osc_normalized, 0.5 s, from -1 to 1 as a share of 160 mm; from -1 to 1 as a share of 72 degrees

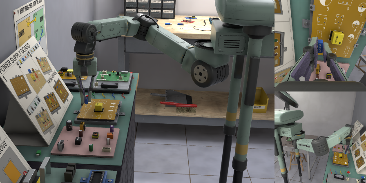R 683 102 82, -1 0 -100, -99 -15 0, 10. Base. Camera 375 1487 669, 8 -93 -37, -100 -9 2

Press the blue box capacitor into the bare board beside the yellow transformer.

[0.022, -0.048, -0.097, 0.001, 0.003, -0.068, 0.99, 0.000, 0.000, 0.000]
